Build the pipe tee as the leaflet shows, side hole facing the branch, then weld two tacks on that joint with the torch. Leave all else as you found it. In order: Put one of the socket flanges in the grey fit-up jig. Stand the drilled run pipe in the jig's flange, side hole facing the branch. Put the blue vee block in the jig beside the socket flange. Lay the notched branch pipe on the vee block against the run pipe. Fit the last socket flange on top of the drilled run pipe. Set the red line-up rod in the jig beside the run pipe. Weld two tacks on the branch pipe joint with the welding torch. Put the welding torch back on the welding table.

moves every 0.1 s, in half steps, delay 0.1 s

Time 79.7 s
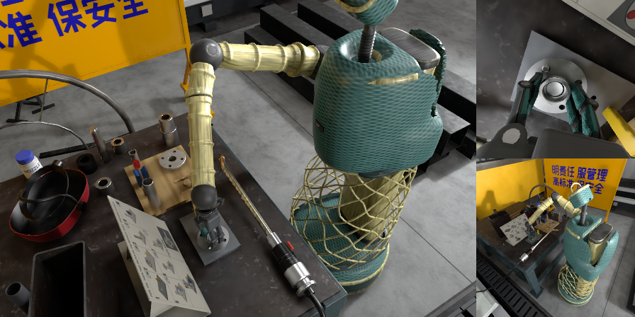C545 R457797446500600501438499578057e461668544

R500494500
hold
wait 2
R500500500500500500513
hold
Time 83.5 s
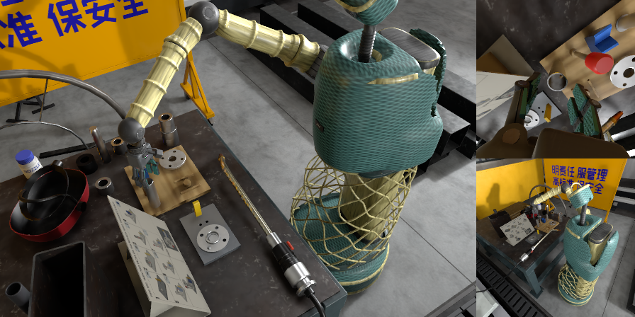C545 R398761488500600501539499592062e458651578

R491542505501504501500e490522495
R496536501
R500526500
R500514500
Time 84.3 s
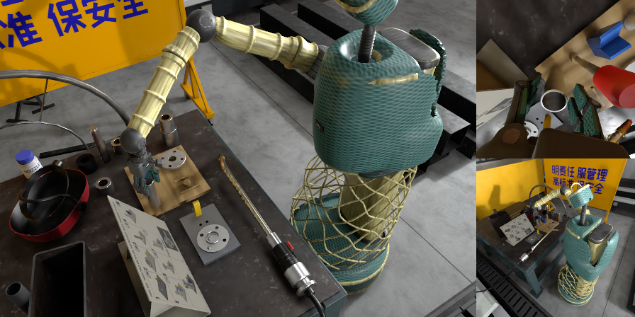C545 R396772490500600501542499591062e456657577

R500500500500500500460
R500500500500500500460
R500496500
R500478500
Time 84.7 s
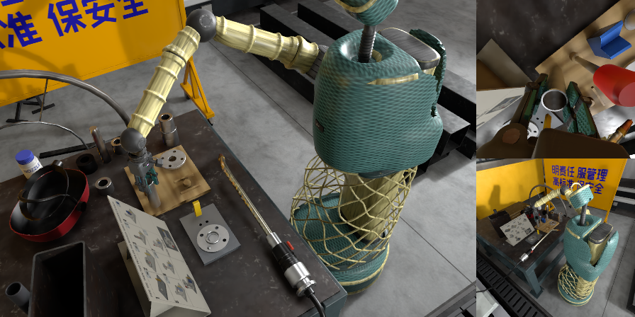C545 R396772489500600501542499591040e456657577

R503456497500498500500
R519436485500490500500
R538432474500480500500e517466507
R555452462500470500500e513476499
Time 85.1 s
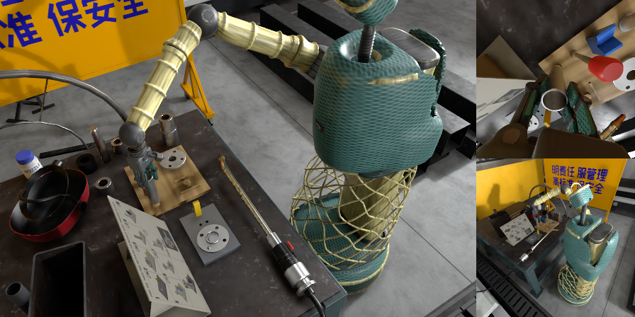C545 R398762488500600501537499593040e458653578

R563478454500464500500e509486489
R566496451500462500500
R566498451500462500500
R568498453499464499500
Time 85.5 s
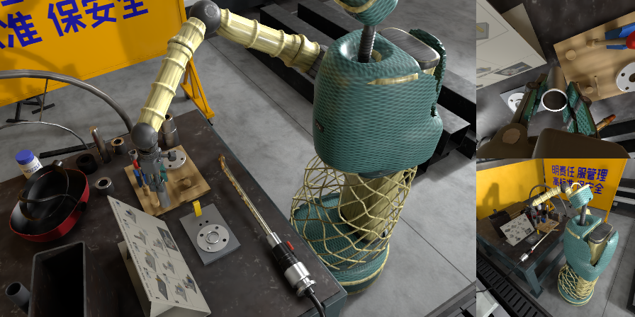C545 R412759478499600501510499599040e461648576

R568496453499464499500e503500479
R568498453501462499500e501504477
R566498451500462500500
R568498450499462499500
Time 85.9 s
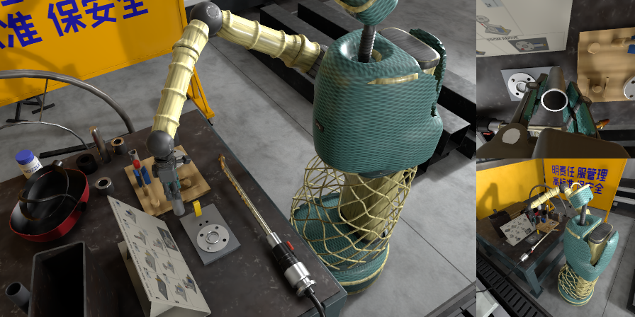C545 R427759467500600501482499598040e462648571

R568498453500462500500
R568500453500462500500e505506469
R568500453500462500500e503510470
R566500454499464499500
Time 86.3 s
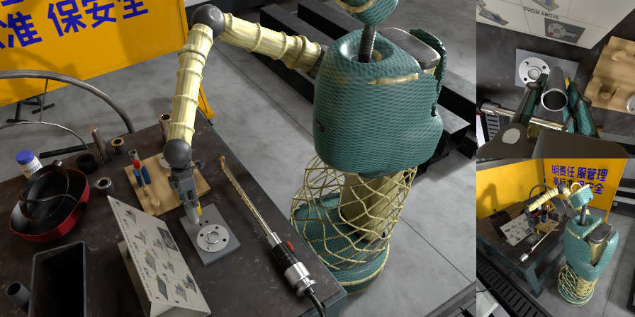C545 R442759457499600501454499589040e464648564

R565502455499464499500
R557510459501466499500
R546518467500470500500e499518469
R525524480500480500500e494522481
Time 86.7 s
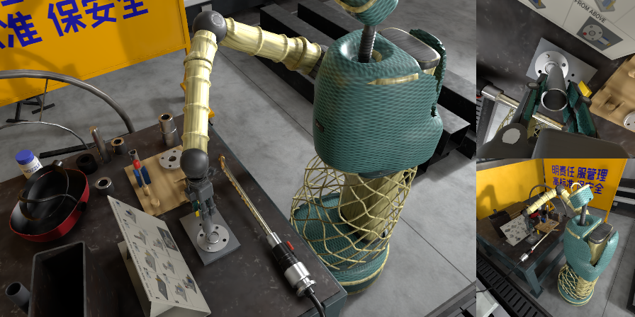C545 R455761448500600501432499574040e465649556

R510526493500488500500
R504516499499494499500
hold
hold
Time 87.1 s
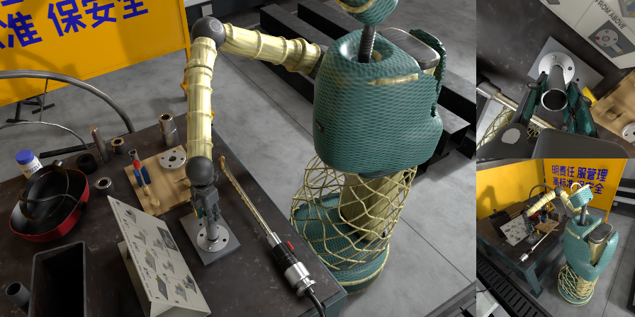C545 R457766446500600501426500568040e464653553

hold
R500498500
R499500501
R499502501499500501500
R500504503
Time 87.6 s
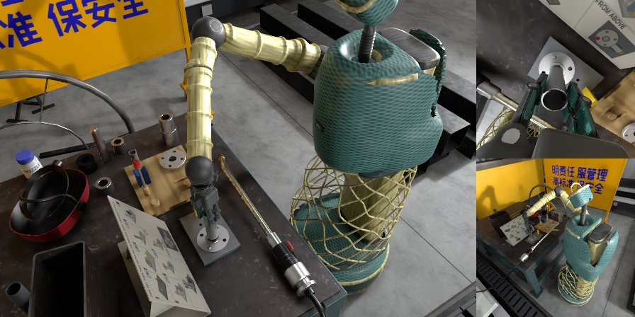C545 R457766446500600501426500568040e464653553

R501506501
R500506500
R500506500
R500506500
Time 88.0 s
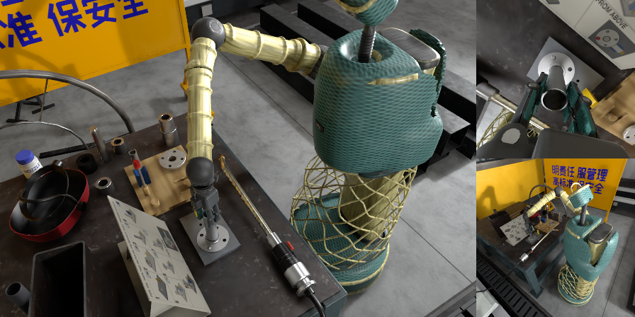C545 R457768446499600500426500568040e464654553

R503508500
R503508500
R500508500
R500506500
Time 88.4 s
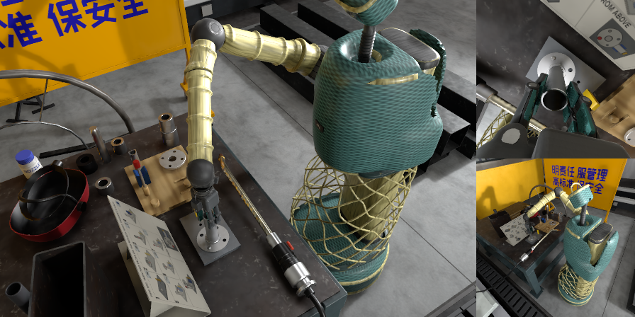C545 R457770446499600500426500568040e463655552

R501506501
hold
hold
hold
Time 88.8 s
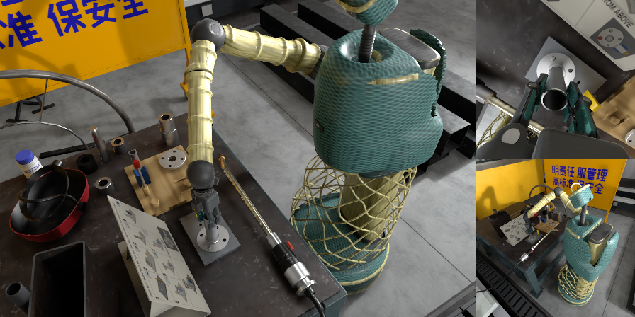C545 R457771446499600500426500568040e463655552

R500498500
hold
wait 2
R500500500500500500518
hold
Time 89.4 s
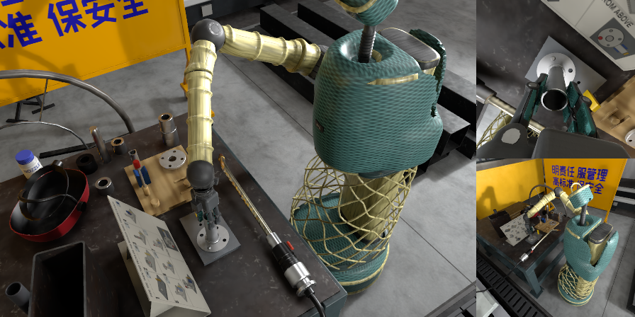C545 R457771446500600500426500568040e463655552

hold
hold
R501494499
R503476500
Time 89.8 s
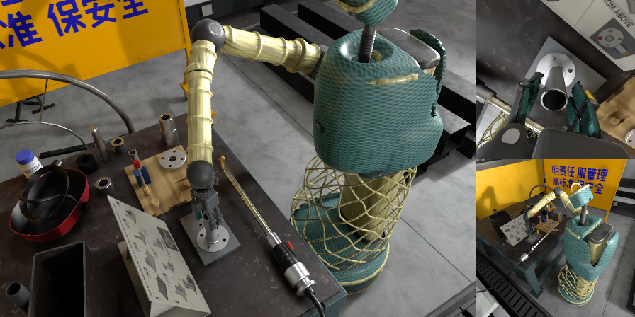C545 R457771446500600500426500568058e463655552

R500458506500504500500
R489444518499510499500e502474533
R478446533499520496500e497476548
R469468549499528493500e494482554
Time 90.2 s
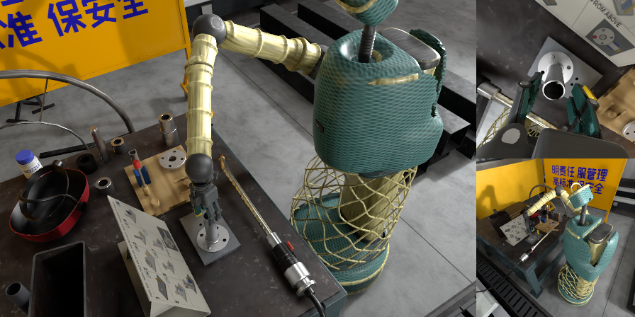C545 R456763448500600499429500570058e464651556

R464488556499534493503e490490555
R463498557500536492500e487496555
R463502557500536492500e489498553
R464504559499534493500e491498553
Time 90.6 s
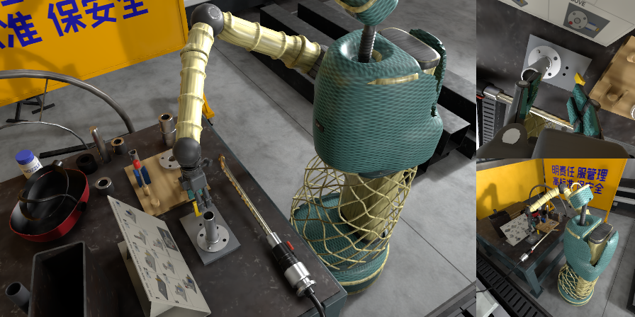C545 R449759459505600498448504585061e462648568

R464504559499534493500e491498553
R463502557499536493500e493500552
R463504557499536493500e493502552
R464504559500534492500e496500552
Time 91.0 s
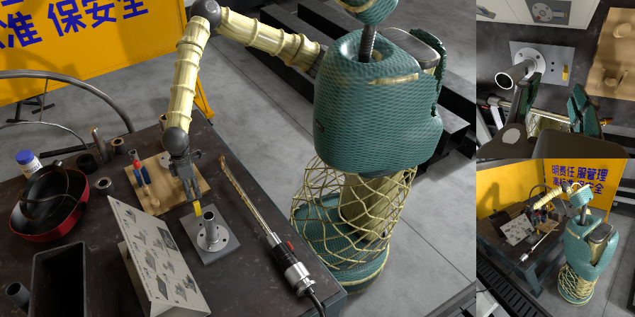C545 R440759472509599495473507596061e460647580

R464502559500534492503e497500551
R463502557499536493500e497502551
R463504557499536493500e497502551
R463504557499534493500e499502549
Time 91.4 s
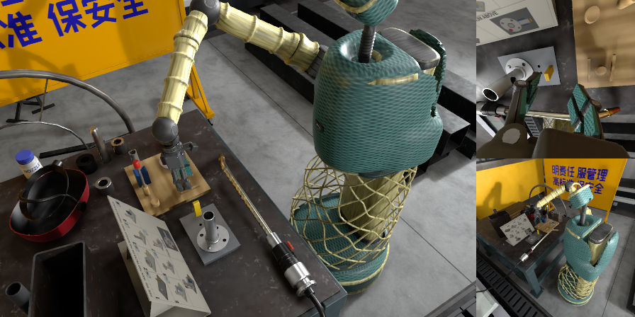C545 R432760485514599491501509600064e460648591

R463504557499534493500e500502548
R463502557500534494500e502502547
R464502559500536492500e502504547
R464504559500536492500e503504548
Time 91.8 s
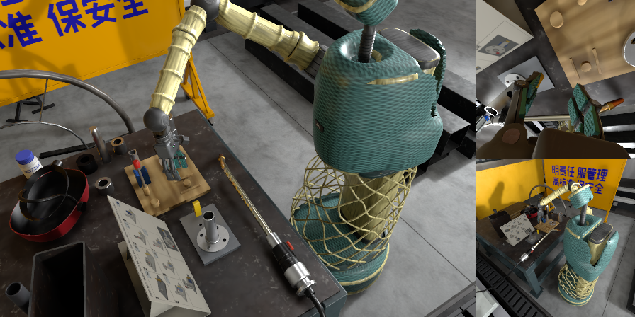C545 R424761498516598487527509596064e459648602

R463504557499534493503e503504545
R463504557499534493500e505504544
R461504556499536493500e506504543
R459504556500536494500e505506539
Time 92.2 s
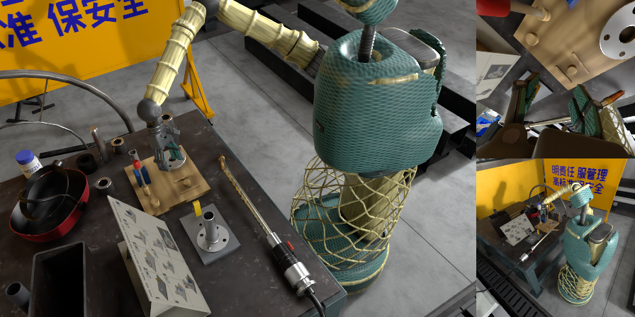C545 R416762511518597481552507585067e460649613

R452508551500534494500
R438516542499534493500
R425524527499532493500
R413532508500528494500e472544477
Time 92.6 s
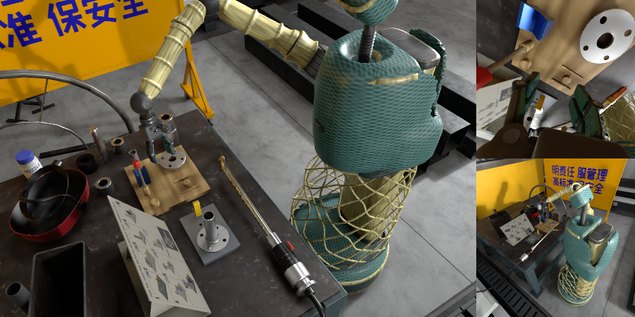C545 R405764522517596476573504568067e460652620

R411536491500524494500e467552463
R419534484500518497500e470550457
R434526486500514500500e477540462
R455518489500510500500e484530474
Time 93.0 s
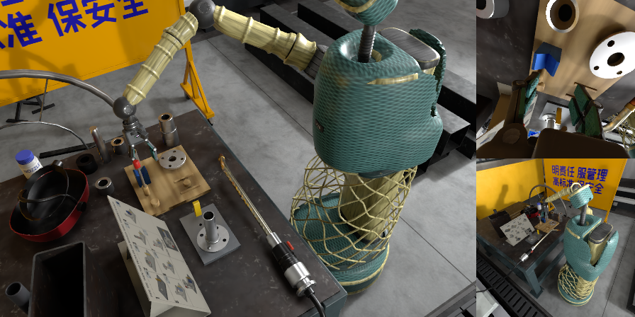C545 R386771522517595473585500553067e454663613

R474510491499506501500
R489504494
hold
hold
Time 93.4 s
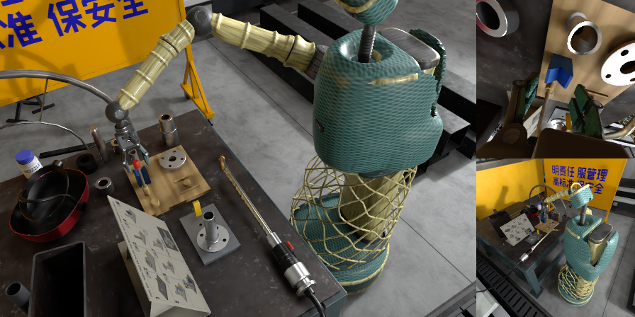C545 R379774520516595472587500549067e451667609

hold
R500500500
hold
R501516501
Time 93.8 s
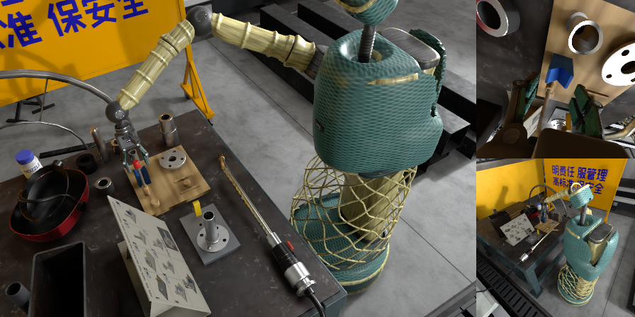C545 R379774520515595472587501549067e451667609

R501534501501500499500
R501548501
R500550500
R501544501
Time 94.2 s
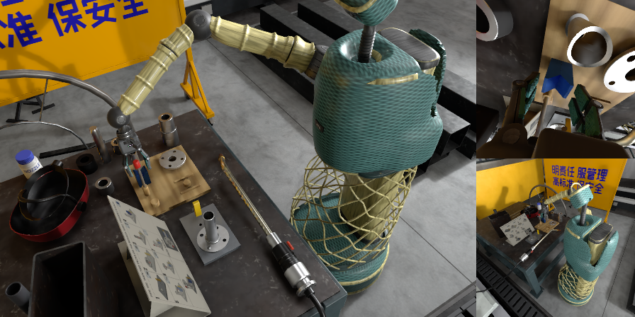C545 R379782520516595472587499549067e450670607

R500532500
R500520500
hold
hold
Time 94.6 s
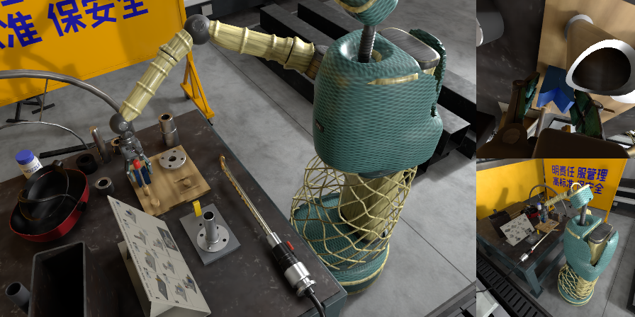C545 R379789520516595472587500549067e448674606

R501498501500500500460
R501498499500500500460
R501498499500500500460
R500498500501500499490e500504503
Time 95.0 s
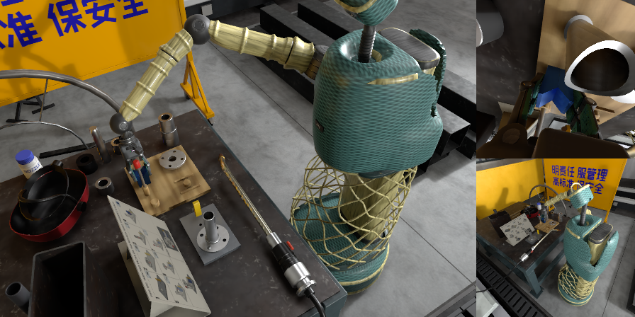C545 R379789521516595472587500549052e448674606

R500498500500500500490
R500482500500500500490
R503462500
R521440505
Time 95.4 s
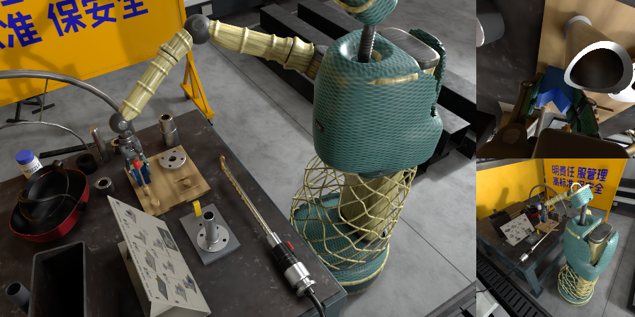C545 R379787521516595472587499549052e448674607

R547426517e527440543
R568426528e536432559
R582438531e541432560
R588450515e539438546
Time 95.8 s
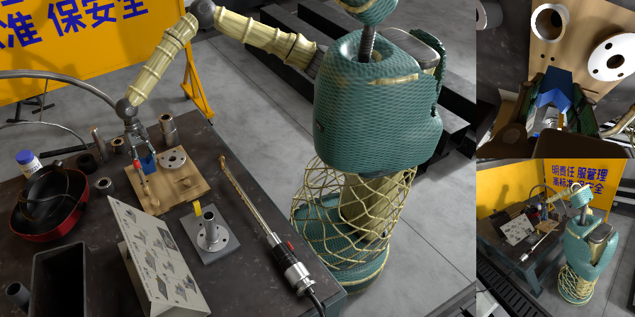C545 R389773525515595472587500549052e454662615

R591456491e535444527
R587466460e524452497
R579474435e514462471
R568484420e507470451
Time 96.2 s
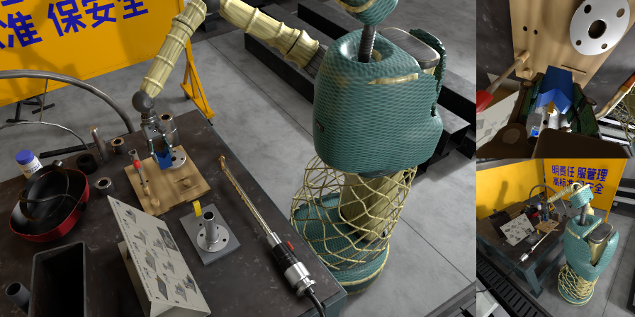C545 R408765521516595472587500549052e462649621

R563488414e505476442
R559488413e503478438
R559490413e504480435
R557490411e505482434
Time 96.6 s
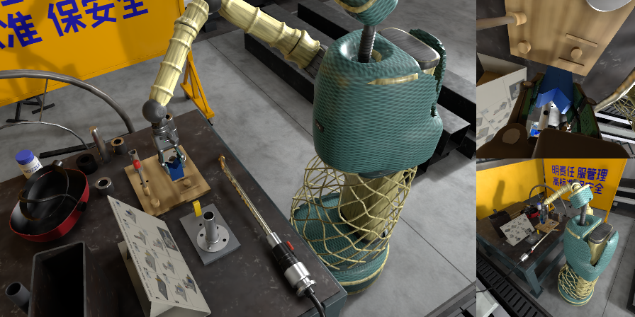C545 R422763503516595473587499549052e463643608

R559490413e508482431
R557490414e510484430
R557490414e510486430
R557498414e510492427
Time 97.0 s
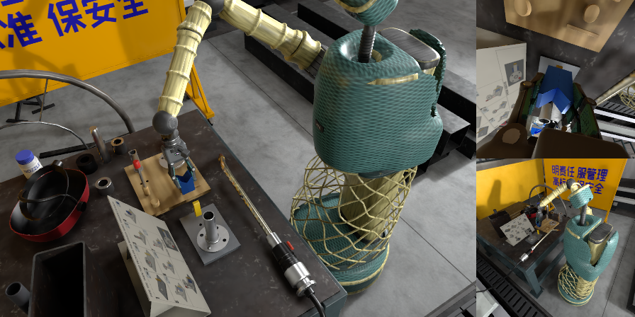C545 R434761483516595473587499549052e465639593

R557510414e507498424
R546540432e498514429
R531568454e489532437
R514582477e481542455
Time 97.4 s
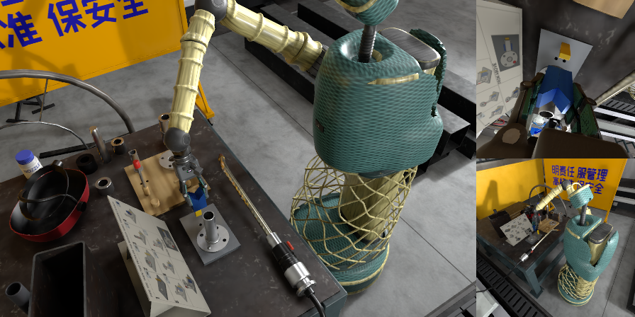C545 R446767467516595473587499549052e466639576

R503578495e479542471
R500560503e481536482
R500540503e488524489
R499518501e495512494
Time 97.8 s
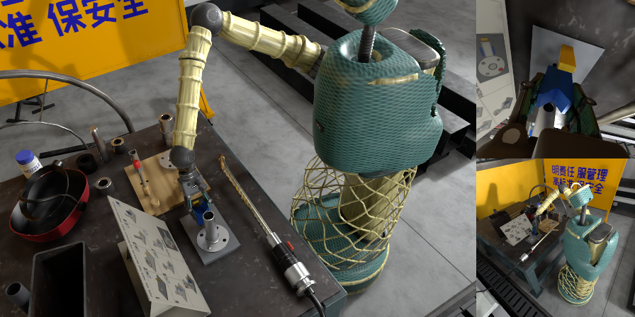C545 R447783465517595472587499549052e462648568

Re499504499
hold
hold
hold
R501500501
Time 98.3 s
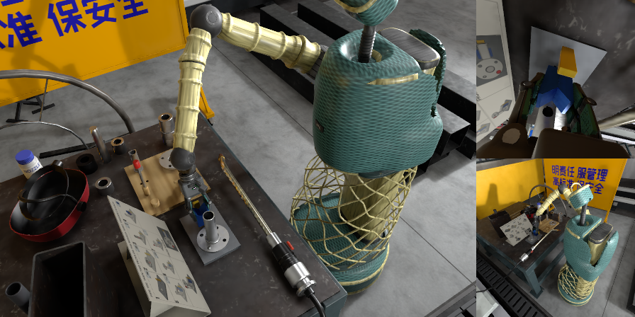C545 R447784465516595472587499549052e462649567

R503504506
R502506509497500500500
R501506507
R500508503
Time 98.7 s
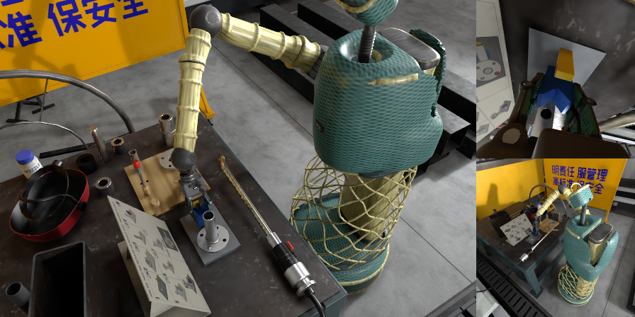C545 R447786466516594471587500549052e461650568

R500508500
R500508500
R501508501
R501508501
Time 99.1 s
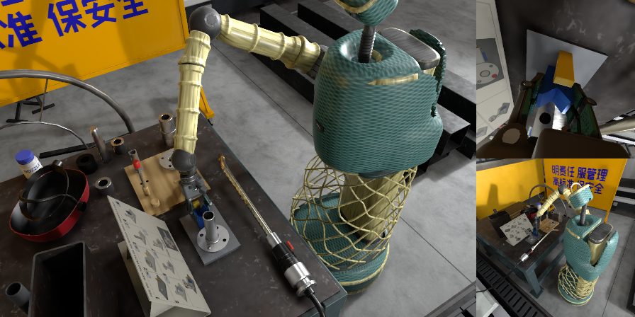C545 R447788466516594471587500549052e461651568

R500508500
R500506500
R500504500
hold
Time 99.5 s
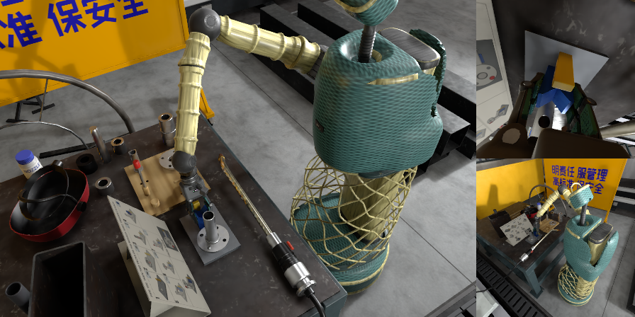C545 R447790466516594471587500549052e460652567

hold
R500498500
hold
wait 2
R500500500500500500512
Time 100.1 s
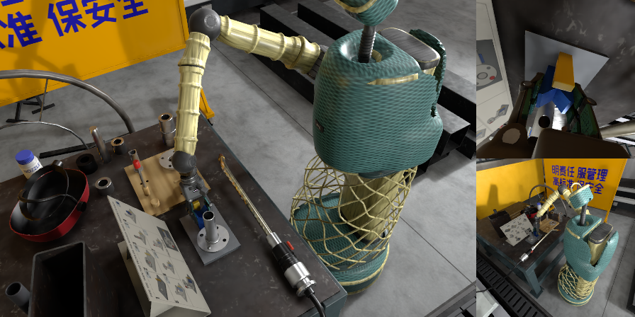C545 R447790466516594471587500549052e460652567

hold
hold
hold
R501496499
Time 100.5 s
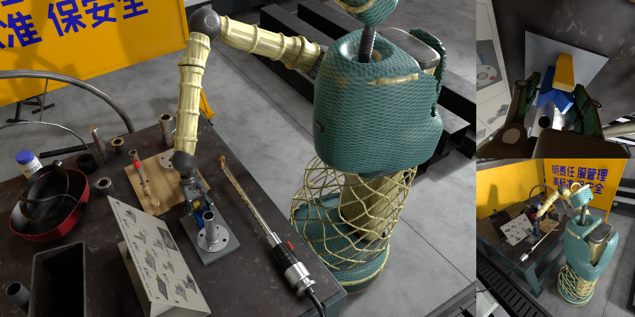C545 R447790466516594471587500549064e460652567

R501480499
R501460501
R498436504
R494422511499500499500e510466544
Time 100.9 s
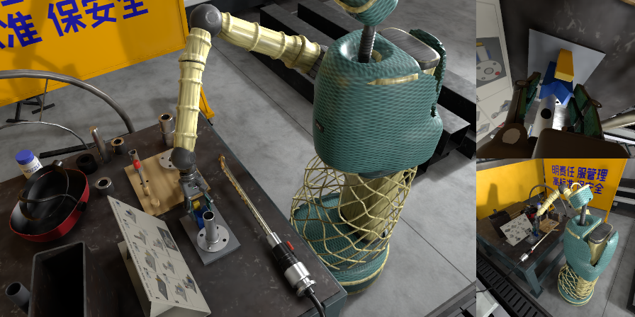C545 R447784466516594471587500549064e462649569

R476424530493500495500
R459438553486500491497
R445458571482500489500
R439474579479500489500e468556638
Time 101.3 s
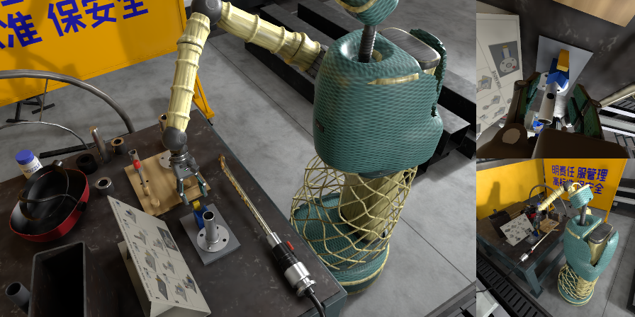C545 R440768475520591465587500549061e461645585

R436482581478500487500e471570641
R433486584480500486500e480574631
R435488583479500489500e488574618
R436488581479500489497e494574610
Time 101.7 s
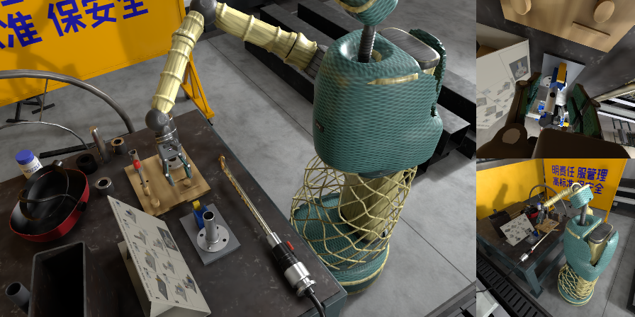C545 R426764492528583451587500549061e456658614

R437486583478500487500e497574599
R436486581478500487496e502568587
R436486581479500489500e506564575
R436486581479500489500e506562564
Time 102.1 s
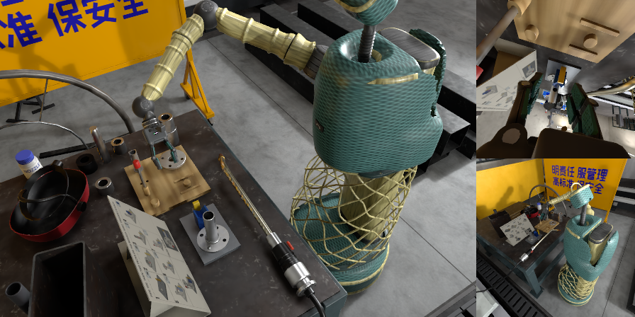C545 R412761510534571439587500549057e455673636

R436486581478500487500e507562556
R436486581478500487497e506558546
R435488580481500488500e501550528
R432492577479500489500e498552518
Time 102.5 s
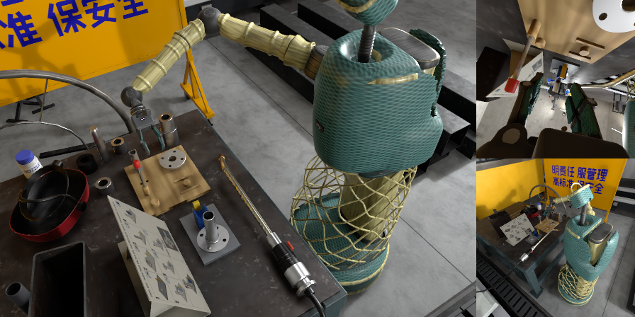C545 R397758529540557428587500549054e457686649

R429504571478500487500e493556504
R424520565478500487500e481564482
R419538548479500489500
R420550534479500489500
